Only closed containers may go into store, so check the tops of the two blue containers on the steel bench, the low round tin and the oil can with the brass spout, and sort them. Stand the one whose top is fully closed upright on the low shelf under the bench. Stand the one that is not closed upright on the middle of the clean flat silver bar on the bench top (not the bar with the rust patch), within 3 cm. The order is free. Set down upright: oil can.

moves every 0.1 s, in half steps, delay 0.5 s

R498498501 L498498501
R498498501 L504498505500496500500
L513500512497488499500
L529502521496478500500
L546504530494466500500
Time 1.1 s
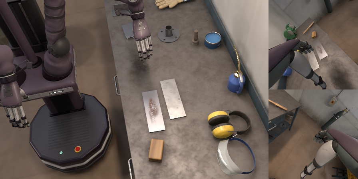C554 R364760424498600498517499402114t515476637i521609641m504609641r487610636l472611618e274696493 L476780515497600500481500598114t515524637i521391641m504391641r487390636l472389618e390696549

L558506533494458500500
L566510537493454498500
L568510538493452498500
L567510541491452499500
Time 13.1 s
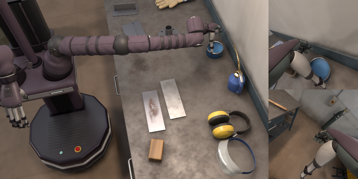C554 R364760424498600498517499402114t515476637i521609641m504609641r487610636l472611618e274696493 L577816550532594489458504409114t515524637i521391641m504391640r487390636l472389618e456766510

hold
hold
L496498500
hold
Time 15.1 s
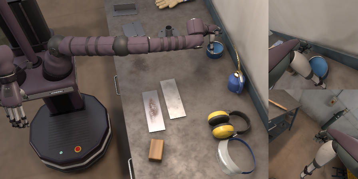C554 R364760424498600498517499402114t515476637i521609641m504609641r487610636l472611618e274696493 L577817548532594489458504409114t515524637i521391641m504391640r487390636l472389618e456766509

hold
hold
hold
hold
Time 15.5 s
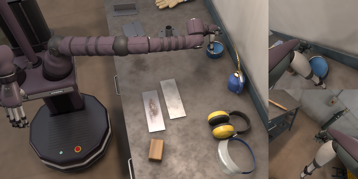C554 R364760424498600498517499402114t515476637i521609641m504609641r487610636l472611618e274696493 L577817548532594489458504409114t515524637i521391641m504391640r487390636l472389618e456766509

hold
hold
hold
hold
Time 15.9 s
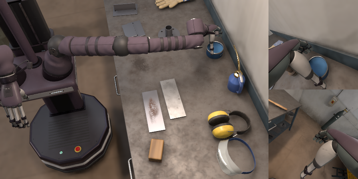C554 R364760424498600498517499402114t515476637i521609641m504609641r487610636l472611618e274696493 L577817548532594489458504409114t515524637i521391641m504391640r487390636l472389618e456766509

hold
hold
L498512501
L498530501
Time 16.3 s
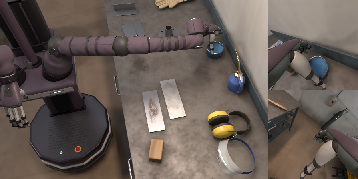C554 R364760424498600498517499402114t515476637i521609641m504609641r487610636l472611618e274696493 L577817548532594489458504409114t515524637i521391641m504391640r487390636l472389618e456766509

L498550501
L499560503
L497556503
L497544503
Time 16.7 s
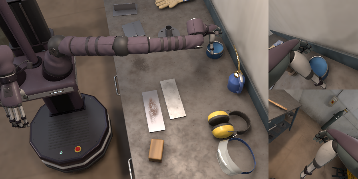C554 R364760424498600498517499402114t515476637i521609641m504609641r487610636l472611618e274696493 L577817548532594489458504409114t515524637i521391641m504391640r487390636l472389618e456766509

L496526501
hold
hold
hold
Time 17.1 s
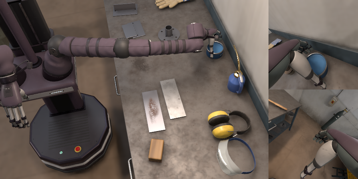C554 R364760424498600498517499402114t515476637i521609641m504609641r487610636l472611618e274696493 L577826549532594489458504410114t515524637i521391641m504391640r487390636l472389618e457771509

hold
hold
Lt500489502i500505500m500505500r500505500l500504502
hold
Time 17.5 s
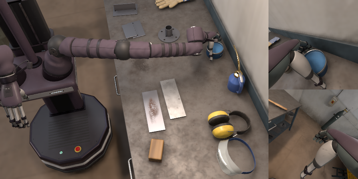C554 R364760424498600498517499402114t515476637i521609641m504609641r487610636l472611618e274696493 L577829549532594489458504409114t515524637i521391641m504391640r487390636l472389618e457772508

Lt500490502i500505500m500505500r500505500
Lt500493500i500505500m500505500r500505500l500507501
Lt500494500i500505500m500505500r500505500
Lt500495500i500505500m500505500r500505500
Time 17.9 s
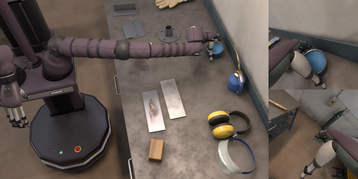C554 R364760424498600498517499402114t515476637i521609641m504609641r487610636l472611618e274696493 L577829549532594489458504409114t515524637i521391641m504391640r487390636l472389618e457773508

Lt500494500i500505500m500505500r500505500l500504500
Lt500494500i500505500m500505500r500505500l500504500
Lt499500500i500505500m500505500r500505500l500504500
Lt500503500i500505500m500505500r500505500l500504500
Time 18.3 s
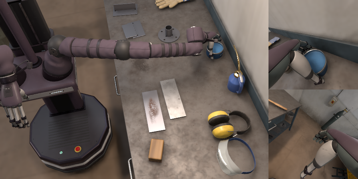C554 R364760424498600498517499402114t515476637i521609641m504609641r487610636l472611618e274696493 L577829549532594489458504409098t515511640i521398641m504398640r488397636l472397621e457773508

Lt500496500i500502500m500501500r500505500
Lt500487501i500504501m500501500
Lt500480501i500507501m500502500
Lt500482500i500510500m500505499
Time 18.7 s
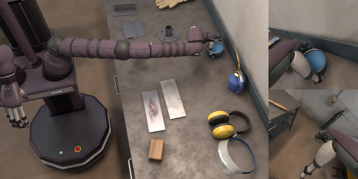C554 R364760424498600498517499402114t515476637i521609641m504609641r487610636l472611618e274696493 L577829548532594489458504410085t515505640i521404640m504404640r488404636l472403621e457773508

Lm500507499r500503500
Li499511499
hold
Li499510500m500506500
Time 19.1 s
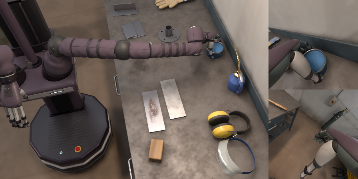C554 R364760424498600498517499402114t515476637i521609641m504609641r487610636l472611618e274696493 L577829548532594489458504410084t515504640i521405641m504405641r488409636l472406621e457773508

hold
hold
L495482498500502500500e499498498
L491466493500506500500
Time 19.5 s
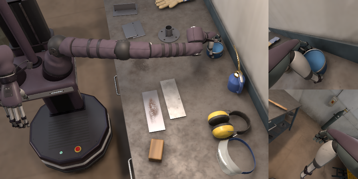C554 R364760424498600498517499402114t515476637i521609641m504609641r487610636l472611618e274696493 L577829549532594489458504409082t515503640i521406640m504405640r487410636l472406621e457773508

L480438482500516500500
L466422468500528500500
L442428443500538500500
L421450423500546500500
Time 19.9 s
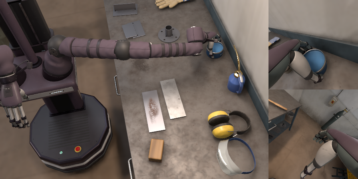C554 R364760424498600498517499402114t515476637i521609641m504609641r487610636l472611618e274696493 L577829549532594489458504410082t515503640i521406641m504405640r487410636l472406621e457773508

L408472407500548500500
L401486399500548500500
L400492395501548502500
L395494395501548502500
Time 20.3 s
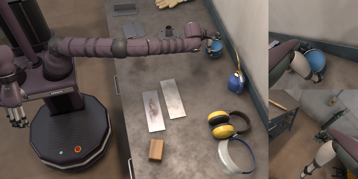C554 R364760424498600498517499402114t515476637i521609641m504609641r487610636l472611618e274696493 L574821545531594486449504414082t515503640i521406641m504405640r487410636l472406621e454765505

L394496393501548502500
L394498391498548501500
L396496390498548501500
L396494392498548501500
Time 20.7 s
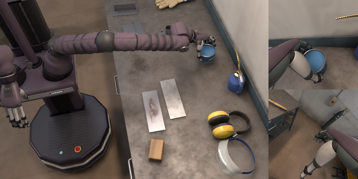C554 R364760424498600498517499402114t515476637i521609641m504609641r487610636l472611618e274696493 L558816527526594478426505433082t515503640i521406641m504405640r487410636l472406621e439739494

L395492395501548502500
L393494395501548502500
L398496398501546502500
L408500405498544501500
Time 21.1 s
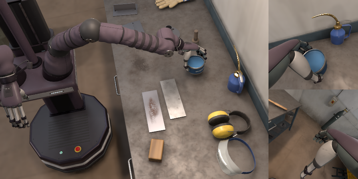C554 R364760424498600498517499402114t515476637i521609641m504609641r487610636l472611618e274696493 L541816508519594472411505455082t515503640i521406641m504405640r487410636l472406621e427722497

L424502420498536501500
L443502441498528501500
L464500462
hold
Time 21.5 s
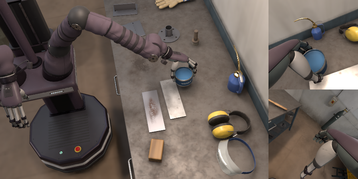C554 R364760424498600498517499402114t515476637i521609641m504609641r487610636l472611618e274696493 L524816491511594469402505480082t515503640i521406641m504405640r487410636l472406621e418711504

hold
hold
hold
hold
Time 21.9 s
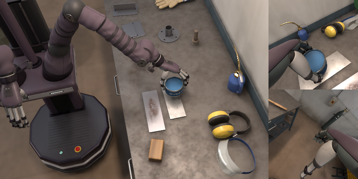C554 R364760424498600498517499402114t515476637i521609641m504609641r487610636l472611618e274696493 L514816480505594467400504497082t515503640i521406641m504405640r487410636l472406621e415708509

hold
L497514499
L497532499
L497548497
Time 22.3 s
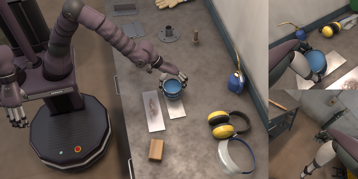C554 R364760424498600498517499402114t515476637i521609641m504609641r487610636l472611618e274696493 L513817478504594467400504499082t515503640i521406641m504405640r487410636l472406621e415708510

L496550500
L496540500
L494528500
L496514501
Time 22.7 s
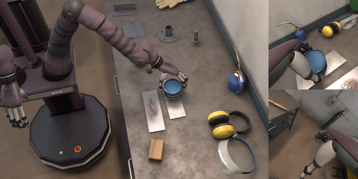C554 R364760424498600498517499402114t515476637i521609641m504609641r487610636l472611618e274696493 L513819478504594467400504499082t515503640i521406641m504405640r487410636l472406621e416708510

hold
hold
hold
hold
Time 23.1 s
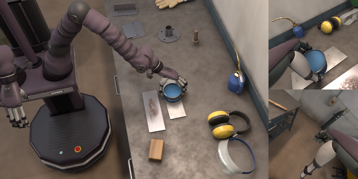C554 R364760424498600498517499402114t515476637i521609641m504609641r487610636l472611618e274696493 L512826477504594467400504499082t515503640i521406641m504405640r487410636l472406621e420711509

L498500501t500491501i499505500m500503500r500501500
L500498500t499500500i500500501m500500501r500500501
Lt500502500i500498500m500498500r500498500l500498500
L500496500t500504500i500496500m500496500r500495500l500496500
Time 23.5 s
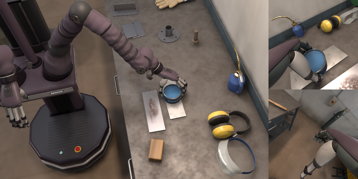C554 R364760424498600498517499402114t515476637i521609641m504609641r487610636l472611618e274696493 L512827477504594467400504499082t515503640i521406641m504405640r487410636l472406621e421712509

L501494502t500512500i500489499m500489499r500488499l500491500
R496498501 L499488503t501523496i500486500m500487500r500482500l500489499
R487498501 L497470503t500517497r500487500
R477498500 L496450501t500508498r500492500l500496499
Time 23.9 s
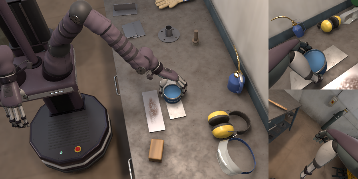C554 R364760424498600498517499402114t515476637i521609641m504609641r487610636l472611618e274696493 L512827477504594467400504499085t515505640i521405641m504404641r487409636l472406621e421712509

R469498497 L500418504l500497499
R464498497 L506394504497496497500l500496498
R464498495 L524394512491486493500
R462498495 L542410520485476489500
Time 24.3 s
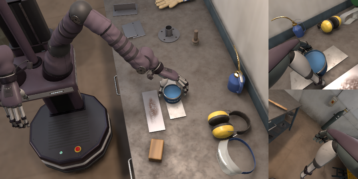C554 R364760424498600498517499402114t515476637i521609641m504609641r487610636l472611618e274696493 L513826477504594467400504499114t515525637i521391641m504391641r487392636l472393620e420711509

R464498495 L559442526479468484500
R464498495 L566468528476464483500
R464498495 L566490526476462481500
R462498495 L564500527476460481500
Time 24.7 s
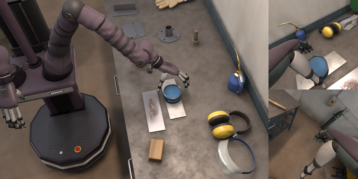C554 R360760423498600498517499402114t515476637i521609641m504609641r487610636l472611618e271696494 L513814478506594466400505497114t515525637i521390641m504390641r487390636l472390619e415708509

R462498495 L563504525475460480500
R463500497 L563506525473462480500e541530478
R463498497 L565508524473462480500
R463498497 L567508524473462480500
